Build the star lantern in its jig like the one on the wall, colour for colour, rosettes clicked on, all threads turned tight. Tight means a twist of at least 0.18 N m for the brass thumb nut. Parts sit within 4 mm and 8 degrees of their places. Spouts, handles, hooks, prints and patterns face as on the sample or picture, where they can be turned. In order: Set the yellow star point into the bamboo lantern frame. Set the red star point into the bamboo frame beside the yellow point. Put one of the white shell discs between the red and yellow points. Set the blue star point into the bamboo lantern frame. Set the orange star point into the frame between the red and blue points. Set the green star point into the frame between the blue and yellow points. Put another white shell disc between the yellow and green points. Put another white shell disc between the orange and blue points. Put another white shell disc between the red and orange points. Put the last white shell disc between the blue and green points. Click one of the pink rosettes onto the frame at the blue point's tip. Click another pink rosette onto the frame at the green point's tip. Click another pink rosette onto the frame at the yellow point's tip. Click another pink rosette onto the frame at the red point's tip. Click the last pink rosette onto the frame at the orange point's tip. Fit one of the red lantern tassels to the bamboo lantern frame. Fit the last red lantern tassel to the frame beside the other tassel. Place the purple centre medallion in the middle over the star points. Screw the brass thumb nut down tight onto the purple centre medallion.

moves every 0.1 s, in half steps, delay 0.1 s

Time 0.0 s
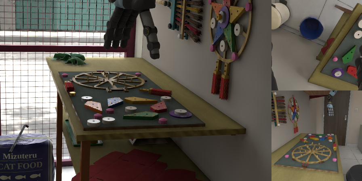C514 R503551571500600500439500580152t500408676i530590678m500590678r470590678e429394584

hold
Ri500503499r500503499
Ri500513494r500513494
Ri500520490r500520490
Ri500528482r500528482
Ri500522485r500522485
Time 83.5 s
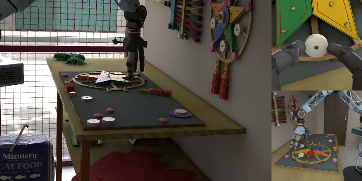C514 R504614784500600500521500598037t500468676i530594677m500528677r470595676e444479711

R500512500
R500514500
R500516500
R500520500
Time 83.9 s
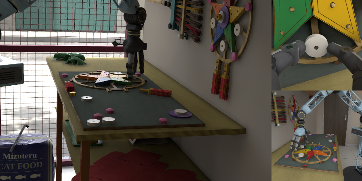C514 R504617784500600500521500598037t500468676i530594677m500528677r470595676e445480712

R500520500
hold
hold
hold
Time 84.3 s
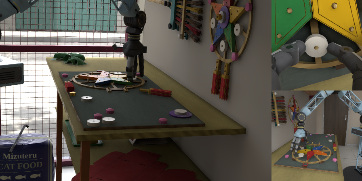C514 R504621784500600500521500598037t500468676i530594677m500528677r470595676e446481712

hold
hold
Rt500506499m500490498
Rt500500499m500499500
Rt500499500m500501500
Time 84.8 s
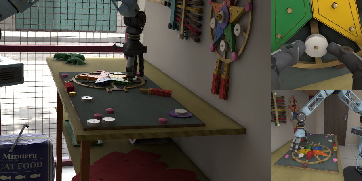C514 R504620784500600500521500598038t500468676i530594677m500529678r470595676e446481712

hold
Rt500499500m500501500
hold
Rt500495500i500502499m500505500r500502499
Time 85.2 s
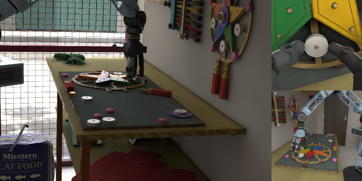C514 R504620784500600500521500598041t500466676i530594677m500531678r470595676e446481712

Rt500494500i500516491m500506500r500516492
Rt500496500i500517491r500519489
Ri500517490r500516490
Ri500516489r500511492
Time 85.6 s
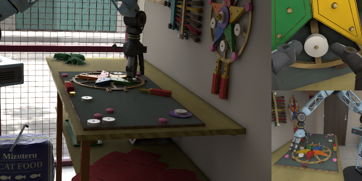C514 R504620784500600500521500598051t500462676i530611668m500536678r470611667e446481712

Ri500513490r500512490
R498490499t500497500i500509492m500503500r500510492
R499468497i500505496
R497452477i500503497
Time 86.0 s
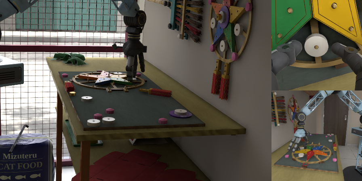C514 R504618783500600500521500598055t500460676i530621660m500538678r470624658e445480711

R493452439500498500500i500505496r500501499
R487466404500496500500
R486482388500496500500i500503497
R486494383499496502500i500501499
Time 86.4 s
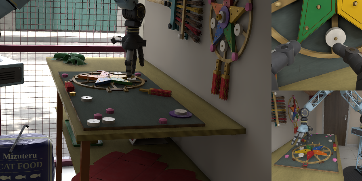C514 R502611767501600501519499598057t500459676i530625657m500539678r470624657e440470700

R486498383499494502500
R486500383499494502500e487466428
R485500385499494502500
R485500385499496502500
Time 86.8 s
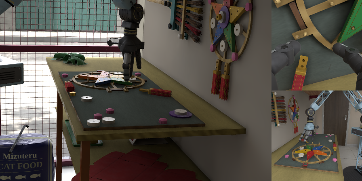C514 R499611744501600501515499599057t500459676i530625656m500539678r470625657e437462686

R485498385499496502500
R485498385500494500500
R486500383
R485500385497496501500
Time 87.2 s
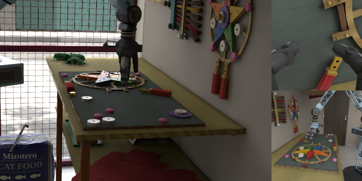C514 R496611720501600501511499599057t500459676i530625656m500539678r470625657e432456673

R485500385497494501500
R485500385
R484500382500496500500
R485498385500494500500
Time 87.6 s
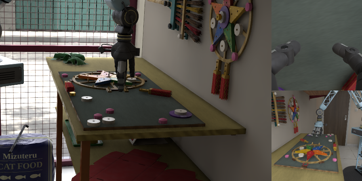C514 R493611696501600501508499600057t500459676i530625656m500539678r470625657e427453662

R485500385499494502500
R486500383497496501500
R486500383497496501500
R485498385498494499500
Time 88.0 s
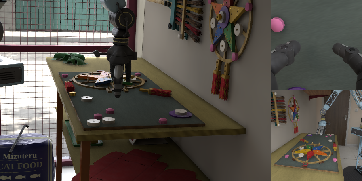C514 R490611673500600501504499600057t500459676i530625656m500539678r470625657e422450651

R485500385500494500500
R485500385499496502500
R485500385499496502500
R485502385498496499500
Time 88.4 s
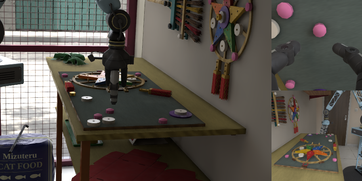C514 R487611649500600501500499600057t500459676i530625656m500539678r470625657e418449641

R485506385498496499500
R487514404
R493524433499498502500
R496524465
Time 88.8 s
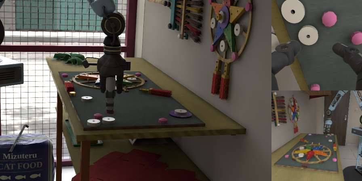C514 R485613630500600501498499600057t500459676i530625656m500539678r470625657e416451632

R498514486
R498502499498500499500
R499500502
hold
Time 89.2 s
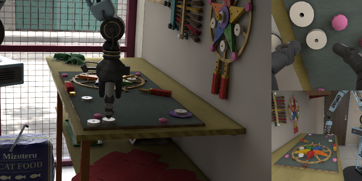C514 R485615628500600500497500600057t500459676i530625656m500539678r470625657e418452631

R500502500
R499512502
R499522502
R500530500
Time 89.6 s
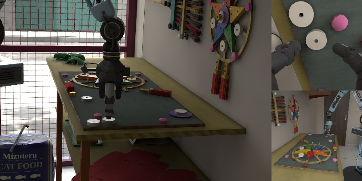C514 R484617628500600500498500600057t500459676i530625656m500539678r470625657e419453631

R500530500
R500524500
R499518502
R500508500
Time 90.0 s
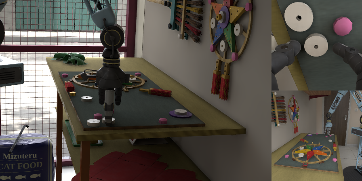C514 R485623628500600500498500600057t500459676i530625656m500539678r470625657e423455629

hold
R500502500
Rt500501500m500499500
Rt500505500m500495500
Rt500508500m500492500
Rt500512500m500488500
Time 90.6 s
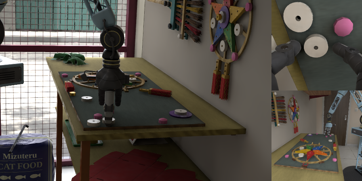C514 R485623628500600500498500600053t500461676i530625656m500537678r470625657e423455630

Rt500511500m500488500
Rt500506499i500498502m500494499r500498502
Rt500511497i500494505m500488496r500493506
Rt500514496i500493506m500483494
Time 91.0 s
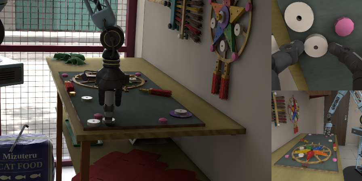C514 R485623628500600500498500600040t500465676i530623658m500529678r470623659e424455630

R499500502i500493506r500492506
R499482502t500515496i500492506m500483495r500492506
R499458506i500492506r500492506
R495434526501496498500i500492506r500492505
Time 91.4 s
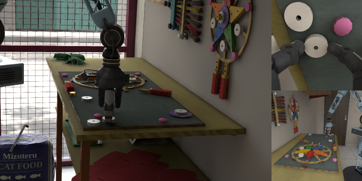C514 R485619628500600500498500600038t500467676i530614666m500529677r470613666e421453631

R489426552500492500500i500492505r500492505
R482444582500488500500t500513497i500492505r500492505
R478468600502484501500i500495503r500492505e471478539
R476490610501484503500i500495503r500492504e486488535
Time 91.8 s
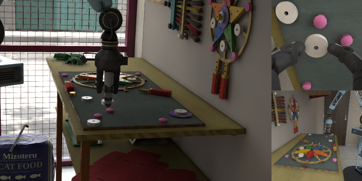C514 R481608643501600500490500599038t500467676i530605672m500529677r470603672e411447639

R475496612500484500500e494492537
R474500614500484500500e499492541
R475500612502484501500i500498501r500496502e501494540
R477500613502484501500
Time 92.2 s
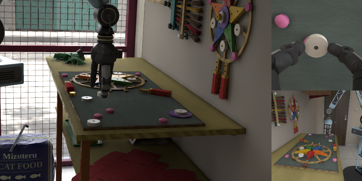C514 R476607666500600500479501598038t500467676i530602674m500529677r470597675e410445648

R477502613502484501500
R474500614502482501500i500498501
R475500612502482501500
R476500610502484501500
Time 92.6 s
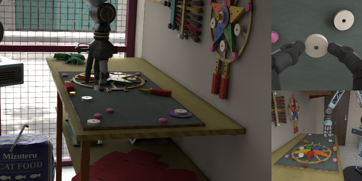C514 R471607689500600500467500594038t500467676i530600675m500529677r470595677e411445656

R475500612502484501500
R475500612502484501500
R475500612500484500500
R477500613500484500500
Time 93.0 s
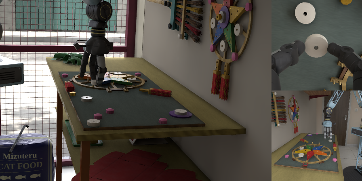C514 R466607711500600499457500590038t500467676i530599675m500529677r470595677e414446665

R477500613502484501500
R476500610502484501500
R476500610503484499500
R475500612502484501500
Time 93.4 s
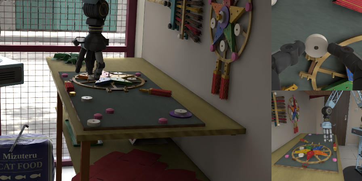C514 R461607734500600500447500585038t500467676i530599675m500529677r470595677e418448675

R475500612502484501500
R477500613502482501500
R475502612501484498500e527526552
R477508602501486498500e529528553
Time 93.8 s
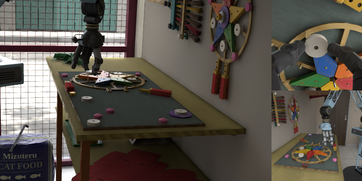C514 R455607757500600500437500578038t500467676i530599675m500529677r470595677e423453686

R480516586502490501500e525528551
R487528558502494501500e522526543
R493536530
R498526508
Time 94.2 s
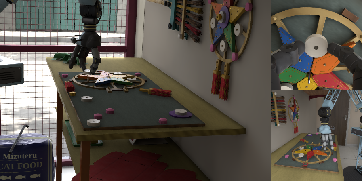C514 R452613770499600499434500575038t500467676i530599675m500529677r470595677e428459696

hold
hold
R500498500500498500500
R500500500
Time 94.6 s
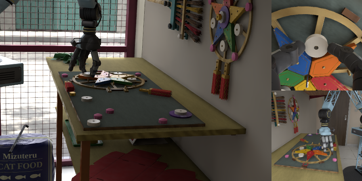C514 R452614770500600500433500575038t500467676i530599675m500529677r470595677e428459696

hold
R500504500
R500508500
R500512500499500497500
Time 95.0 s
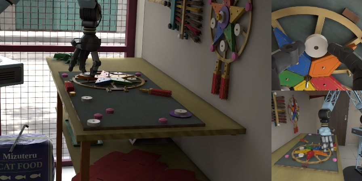C514 R453615770500600500433500574038t500467676i530599675m500529677r470595677e429460697

R500512500
R499514502
R500516500
R501518498
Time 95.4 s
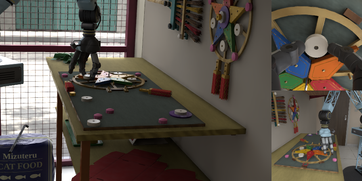C514 R453618770501600499433501574038t500467676i530599675m500529677r470595677e429461699

R498520499
R500518500
hold
hold
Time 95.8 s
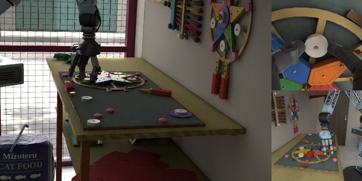C514 R453621770501600499433501574038t500467676i530599675m500529677r470595677e431462700

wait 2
Rt500507499m500491498
Rt500501500m500499500
Rt500499500m500501500
hold
Rt500499500m500500499
Rt500499500m500501500
Rt500495500i500502499m500505500r500502499
